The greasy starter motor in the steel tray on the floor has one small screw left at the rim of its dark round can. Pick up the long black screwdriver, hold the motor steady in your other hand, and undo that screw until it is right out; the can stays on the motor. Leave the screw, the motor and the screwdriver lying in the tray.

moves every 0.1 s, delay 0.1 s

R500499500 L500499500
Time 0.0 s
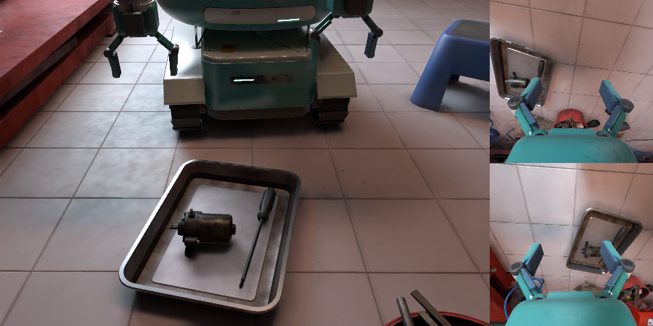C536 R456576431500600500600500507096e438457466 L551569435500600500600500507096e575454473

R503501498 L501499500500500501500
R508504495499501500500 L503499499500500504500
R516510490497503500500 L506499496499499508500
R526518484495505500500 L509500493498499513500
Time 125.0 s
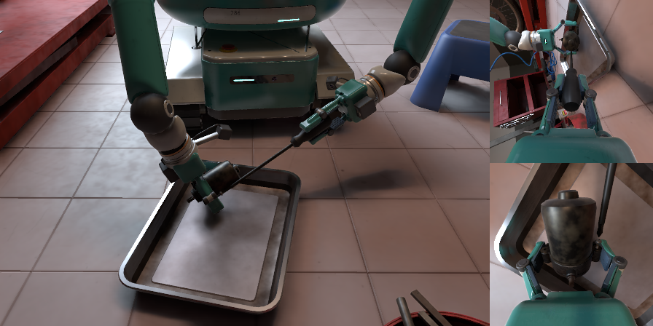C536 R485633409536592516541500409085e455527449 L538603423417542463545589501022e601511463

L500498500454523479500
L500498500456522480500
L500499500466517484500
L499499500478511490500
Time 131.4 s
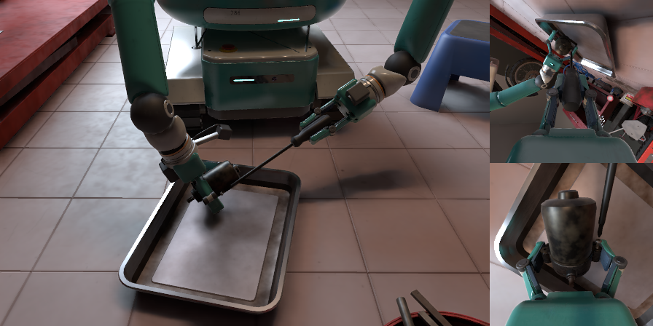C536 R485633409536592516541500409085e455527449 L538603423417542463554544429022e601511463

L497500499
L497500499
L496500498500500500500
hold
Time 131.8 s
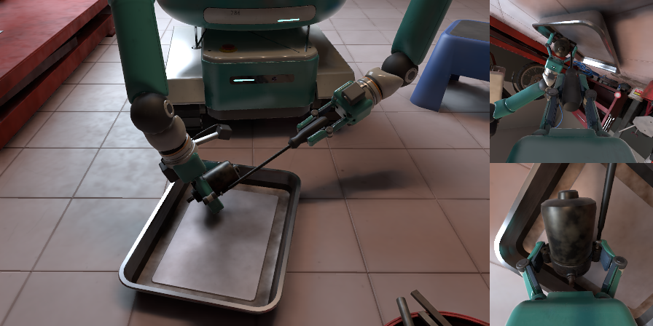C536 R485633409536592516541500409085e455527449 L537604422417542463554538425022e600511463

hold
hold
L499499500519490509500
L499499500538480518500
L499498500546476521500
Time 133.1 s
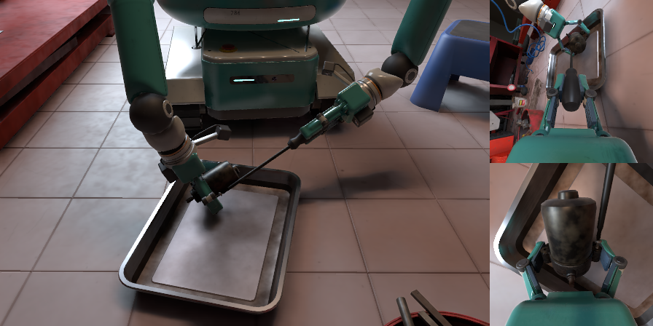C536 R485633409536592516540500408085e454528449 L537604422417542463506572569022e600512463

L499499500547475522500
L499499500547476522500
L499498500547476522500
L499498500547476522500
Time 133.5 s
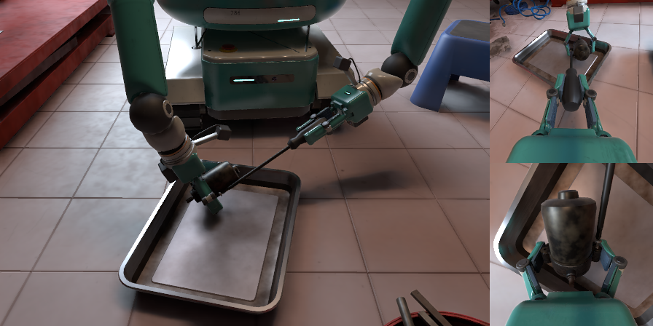C536 R485633409536592516540500408085e455528449 L537604422417542463462508592022e600512463

L499498500547476522500
L499499500547476522500
L498498500547475522500
L498498500547475521500
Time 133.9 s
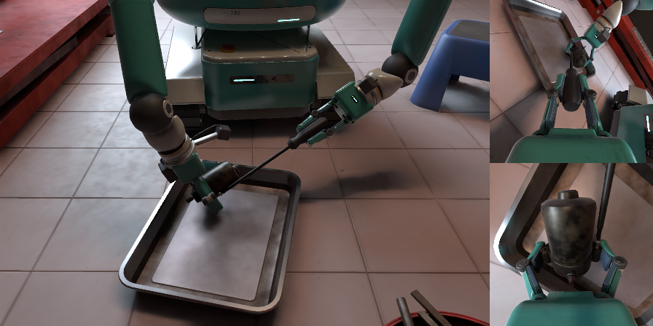C536 R485633409536592516540500408085e454528449 L537604422417542463444438555022e600512463

L499498500547476521500
L499499500547476522500
L499499500547476522500
L499499500547476522500
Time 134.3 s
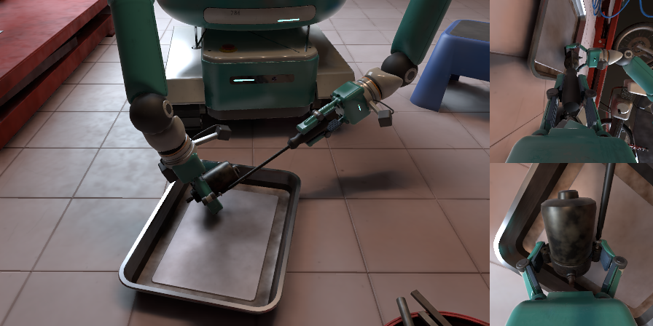C536 R485634409536592516540500408085e455528449 L536604422417542463462409481022e600511462

L499499500547476522500
L499498500547475522500
L499498500544477520500
L499498499528486513500
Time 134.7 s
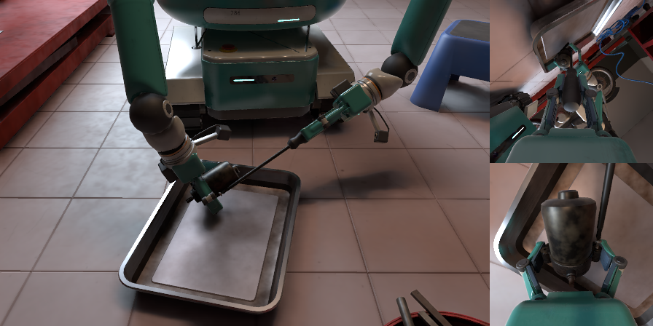C536 R484633409536592516540500408085e454528449 L537604422417542463500433425022e600512463

hold
L499499500502498501500
hold
hold
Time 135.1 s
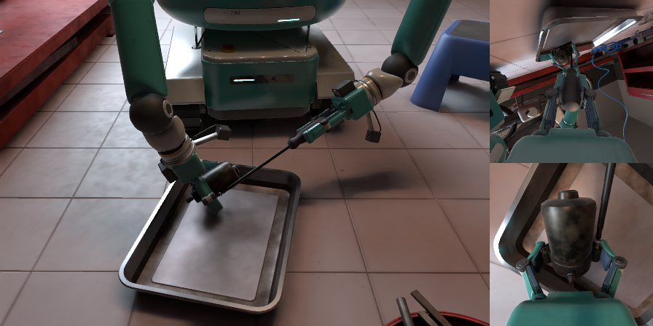C536 R484633409536592516540500408085e454528449 L536604422417542463522463410022e600511462

L501497501500500500500
L505495502
L513491506498501499500
L522487510495502498500
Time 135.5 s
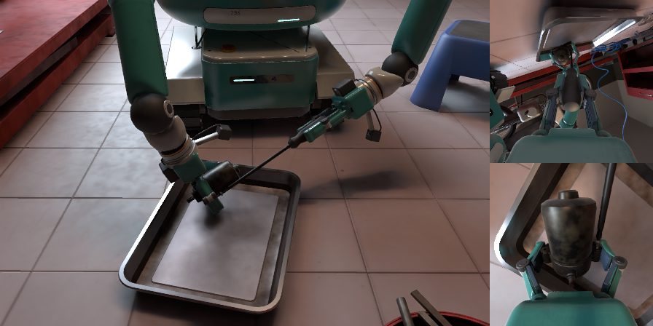C536 R485633409536592516541500409085e455527449 L537604422418542463522463410022e601511463

L530483513491505497500
L534480514488507495500
L531481510487509495500
L524483504486510495500
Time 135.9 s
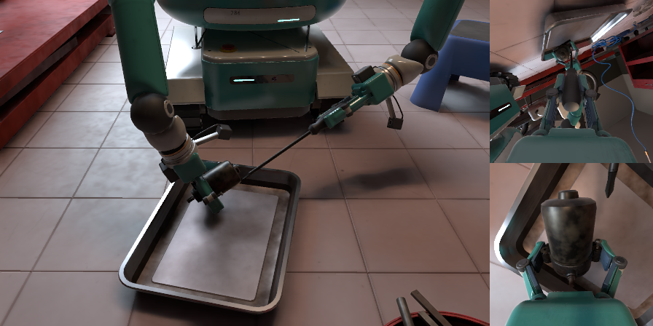C536 R485633409536592516541500409085e455527449 L549598427417542463514452414022e610505468

L517486498485511495500
L513488494485511495500
R501497499499499501500 L512489492485511496500
R504497498498498502500 L511488492485511496500
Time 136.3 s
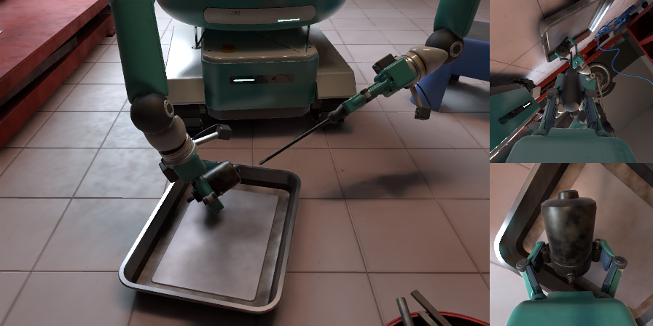C536 R485633409536592516541500409085e455527449 L557592428415541466499436423022e613501471

R507498496497496505500 L511488492485511495500
R510498495495494508500 L511488492485511495500
R512499494494493510500 L511489493485511496500
R513498493493492510500 L511489493485511496500
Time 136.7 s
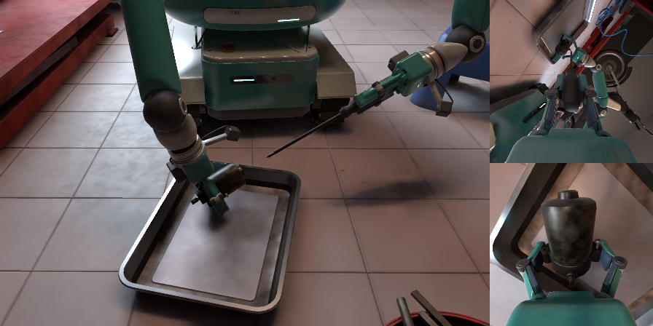C536 R488634407528595513546499411085e459526448 L562588424413540473481420443022e614500472

R513499493493492510500 L511489492485511496500
R514498493493493510500 L511488492485512495500
R513498494493493511500 L510489492486511495500
R512497493493493511500 L510489492486511496500
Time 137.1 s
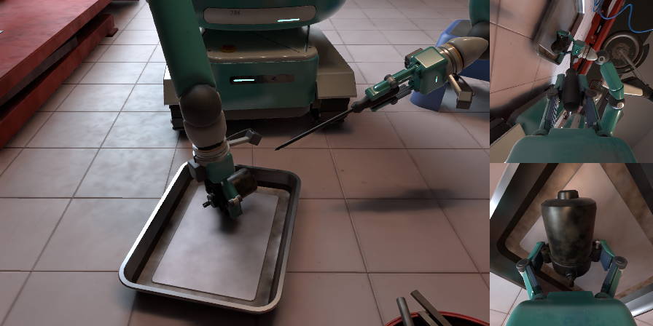C536 R493635405513599507555498416085e468525448 L567584421411540478469412464022e613499471

R510496496493495511500 L509490493487510497500
R508494498492497510500 L508491495489508497500
R505492499491498510500 L506493497493505498500
R503491500491499511500 L503495498496503499500
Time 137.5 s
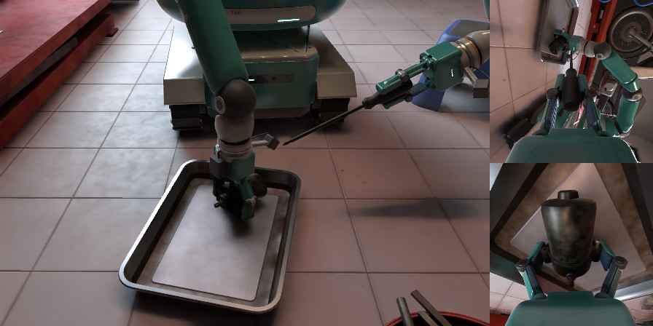C536 R498635403494600495562500422085e477524449 L571580417411542485459409489022e612499471

R502491501492500510500
R502492502494500508500
R501494501496500505500
R500496501498500502500
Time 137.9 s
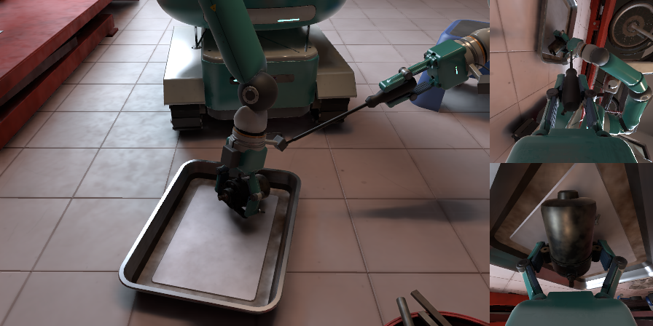C536 R499632403480596483563500423085e483520449 L572579417411542486458409494022e612500470

R500496500500500500500
R500495499502500498500
R499495499504500495500
R497496498505500493500
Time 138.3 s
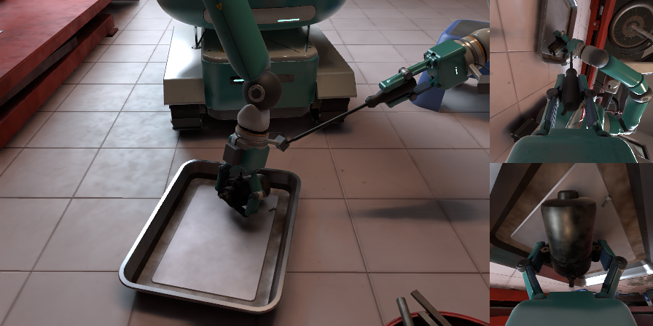C536 R499632403478596482563500423085e484520449 L572579417411542486458409493022e612500470

R497498498506500492500
R497500497507500492500
R497501498506500492500
R498501498505500493500
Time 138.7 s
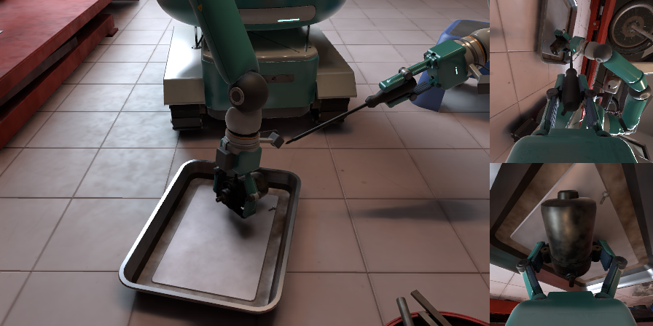C536 R498632402488599491563500423085e479521448 L572579417411542485458409493022e612500470

R499499499503500496500
R500498500502500498500
hold
hold
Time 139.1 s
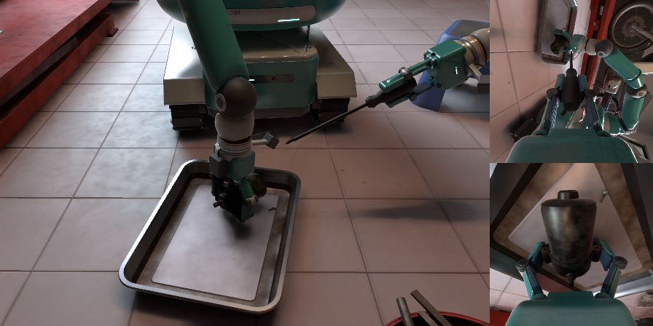C536 R497633401495600496563500423085e477523449 L572579417411542485458409493022e612500470

hold
R500499500
R500503500
R500505500
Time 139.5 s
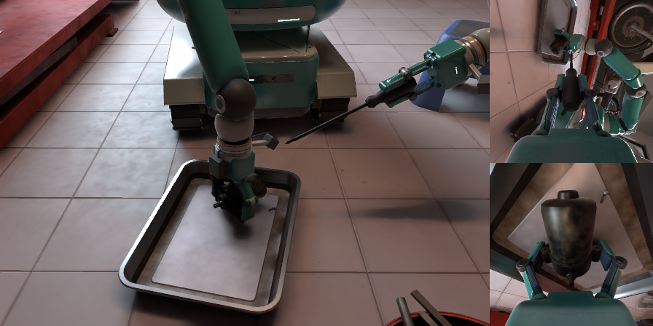C536 R497634402495600496563500423085e477524449 L572579417411542485458409493022e612500470

R500504500
R500501500
R500501500500500500511
hold
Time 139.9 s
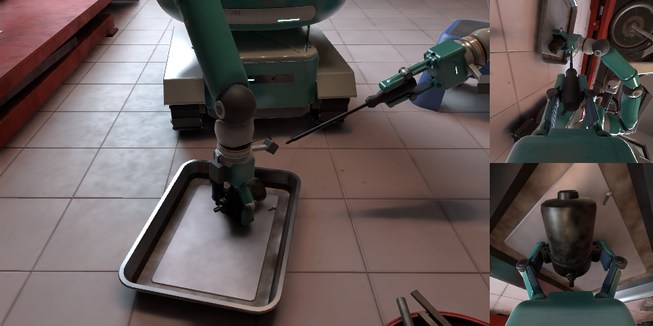C536 R497637401495600496563500423085e477527450 L572579417411542485458409493022e612500470

R500499500
hold
hold
hold
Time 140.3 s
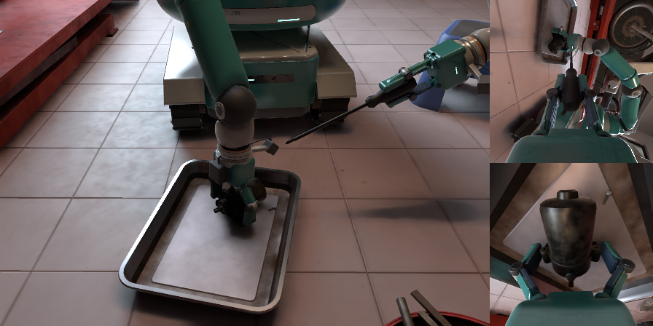C536 R497637401495600496563500423096e477528450 L572579417411542485458409493022e612500470

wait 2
R499495500
R498490499
R497480497
R496470496500500499460
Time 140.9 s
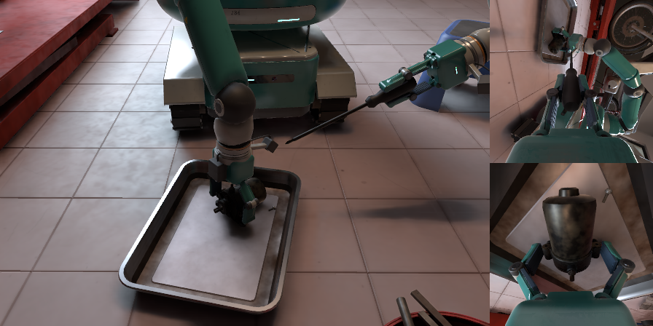C536 R496635401495600496563500423096e477526449 L572579417411542485458409493022e612500470

R499460497501502498460
R504455499502504497460
R512452502503505496460 L497498500
R519452506504507495460 L492498500
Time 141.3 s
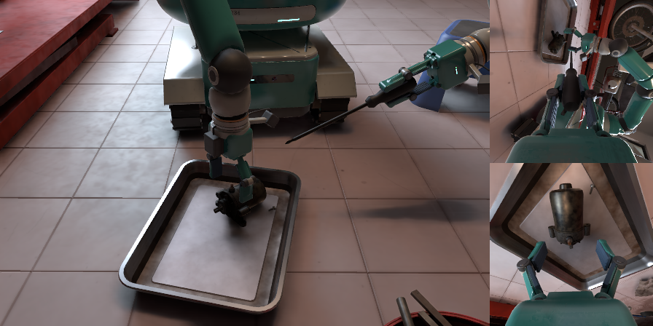C536 R497618400498600497560499420078e474511446 L572579417411542485458409493022e612500470

R524453508505509493465 L485498499
R526454509506509492500 L479498498
R528458510505510491500 L477498498
R531462511505511491500 L480498499
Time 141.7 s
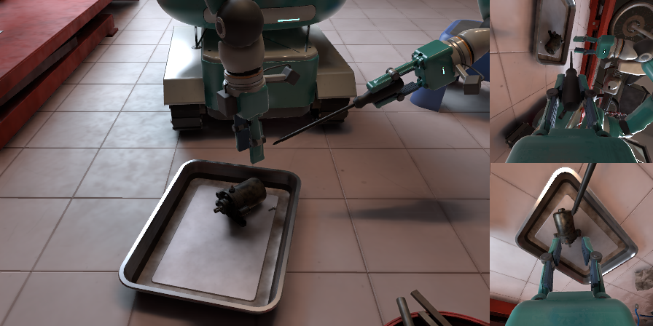C536 R507598403509600504550499413036e475494447 L565579416411542486458409494022e610498469

R534467511505512489500 L486499499
R536470512505512488500 L493499500
R537473512504513488500
R537473511504513488500 L499498500
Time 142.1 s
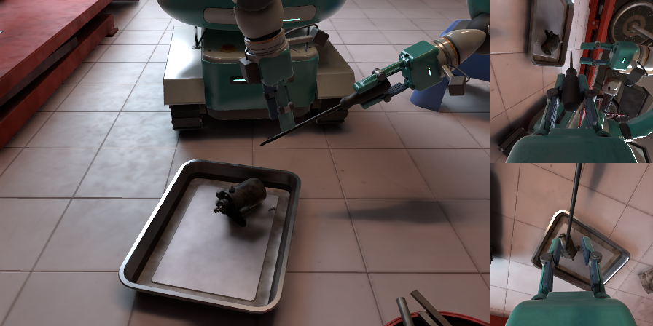C536 R520586408523597507535498406036e477484450 L560579416411542485458409493022e607497467

R532476510504511489500
R527480509503509490500
R518486506502506493500
R510492503501503497500
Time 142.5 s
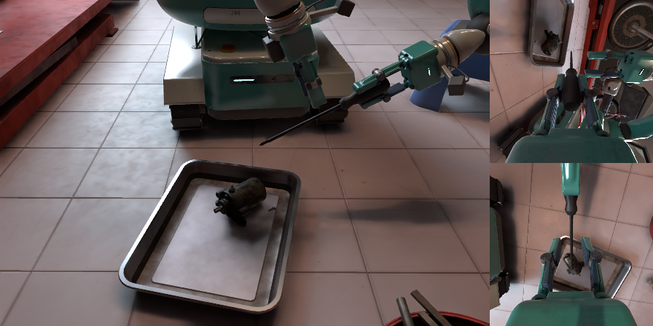C536 R535576412540591506518499402036e479477453 L559579416411542485458409493022e607497467

R505498501501501499500
R504503500
R506509501
R510513502
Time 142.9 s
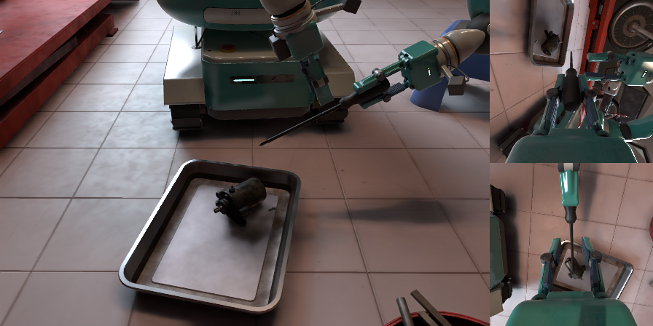C536 R538576413542591507516500401036e480477453 L559579416411542485458409493022e607497467

R511515502
R510514501
R508511501
R506508501
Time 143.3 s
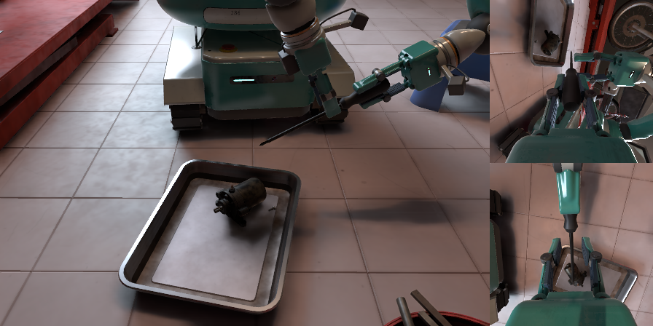C536 R542583413542591507516500401036e484482452 L559579416411542485458409493022e607497467

R503504501
hold
R500499500
R500499500500500500464
hold
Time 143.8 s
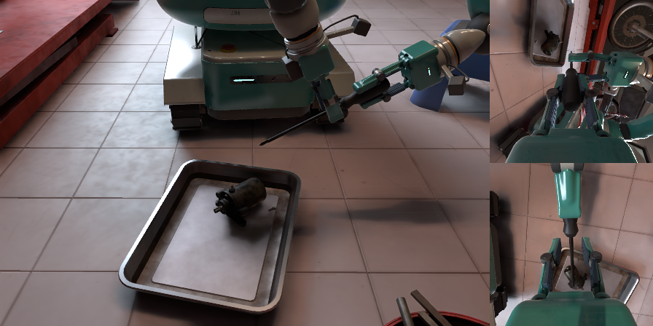C536 R543585413542591507516500401036e485485452 L559579416411542485458409493022e607497467

R500498500
hold
hold
hold
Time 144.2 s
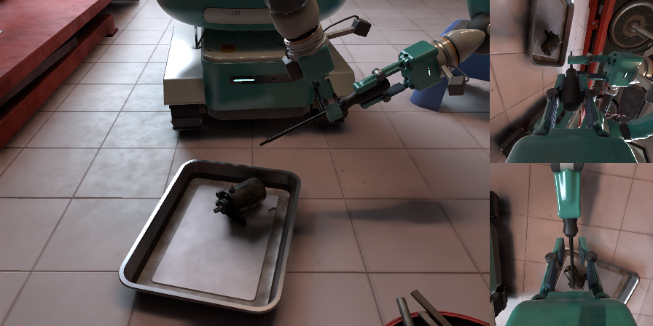C536 R543585413542591507516500401019e485485452 L559579416411542485458409493022e607497467

hold
hold
hold
hold
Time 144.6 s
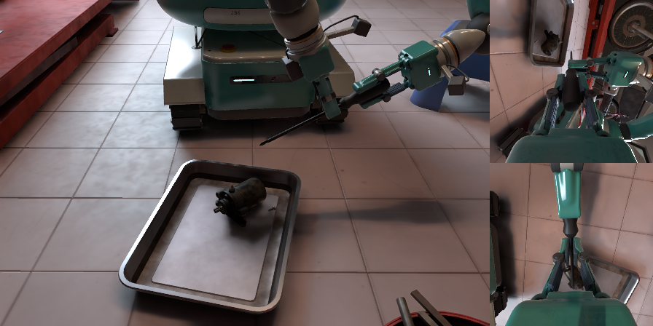C536 R543585413542591507516500401006e485485452 L559579416411542485458409493022e607497467

L500498501500500500528
hold
hold
hold
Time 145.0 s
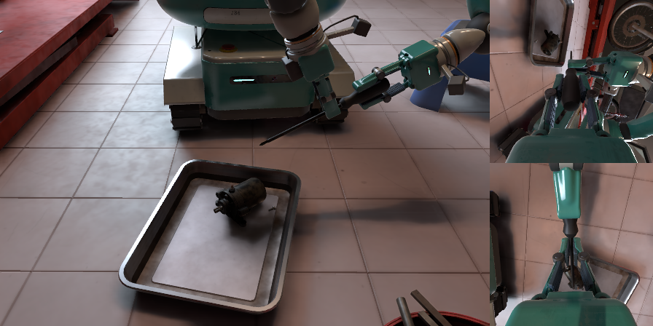C536 R543585413542591507516500401006e485485452 L559579416411542485458409493032e607497467

hold
hold
R498499500 L502498500
R496500499 L506496501
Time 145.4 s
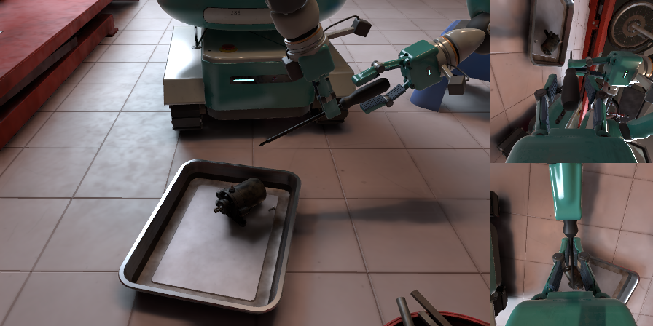C536 R543585413542591507516500401006e485485452 L560579416411542485458409493051e607497467

R490503498 L514492502
R483506497499499500500 L522488504
R477508496498495501500 L526486505500500500540
R473509494497491503500 L526486505500500500540
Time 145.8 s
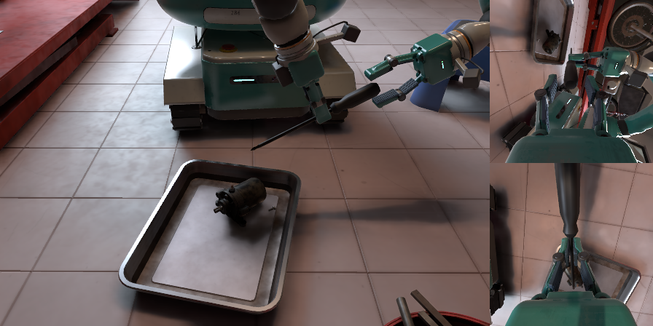C536 R538588412541591507518499402006e482486451 L567576417411542485458409493051e610495469

R470511493497487504500 L520489504500500500540
R468512492496484505500 L512493502500500500538
R468511491495482505500 L505497501
R468511492495482505500
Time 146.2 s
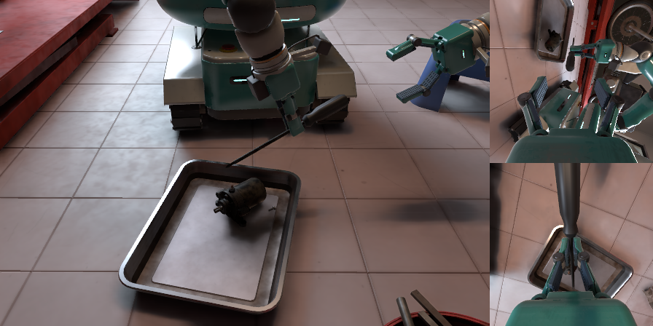C536 R525593409534594510538496408006e477489449 L574573418411542485458409493089e613493472

R468511492495482505500 L500498500
R468511491495483506500
R468511491495483506500
R468511492495482505500
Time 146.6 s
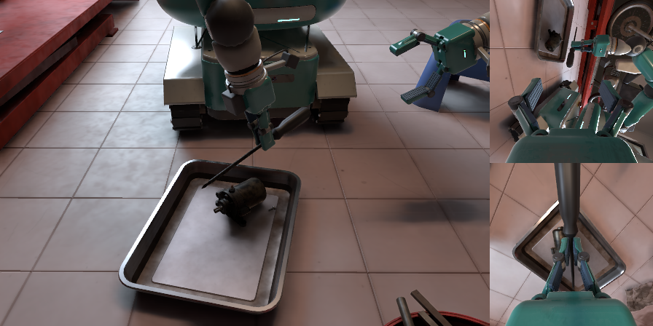C536 R511598406524597510561493421006e472494447 L574572418411542485458409493096e613493473

R468511492495482505500
R468511491495482505500
R468511491495482506500
R468511491495483506500
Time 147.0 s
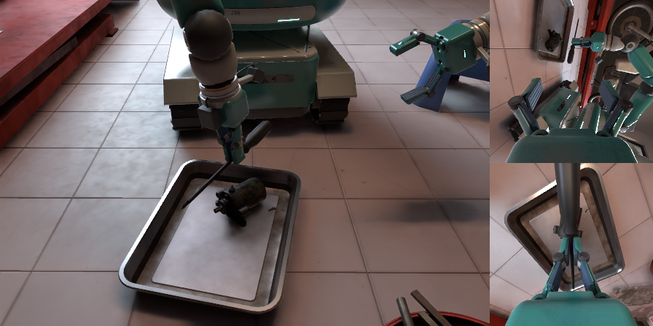C536 R497604402514599508581494442006e468498446 L574572418411542485458409493096e613493473

R468511491495483505500
R468511491495482505500
R471513492495484505500
R476515493496487504500
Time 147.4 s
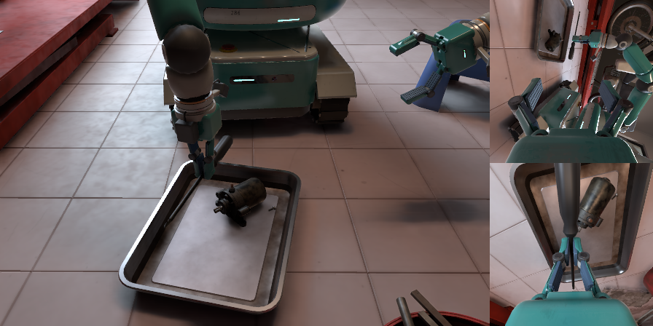C536 R483610398504600503594497465006e463502446 L574572418411542485458409493096e613493473

R483521495497490503500
R491526497498495502500
R497530500499498501500
R499531500
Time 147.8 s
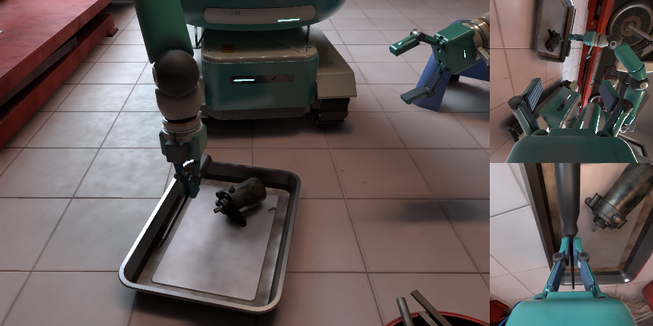C536 R477620396500600500597500477006e461510446 L574572418411542485458409493096e613493473

R500529500
R501525500
R501518500
R500511500
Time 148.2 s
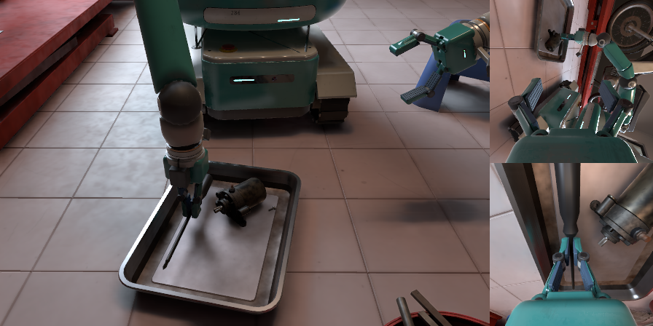C536 R477633396500600500597500477006e463525448 L574572418411542485458409493096e613493473

R499505500
R500502500
hold
hold
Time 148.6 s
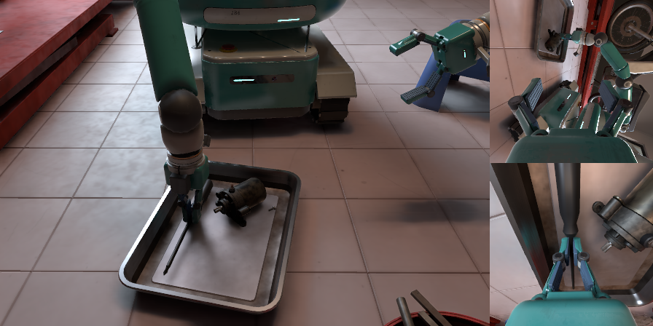C536 R477636396500600500597500477006e464529449 L574572418411542485458409493096e613493473

hold
R500500500500500500520
hold
hold
hold
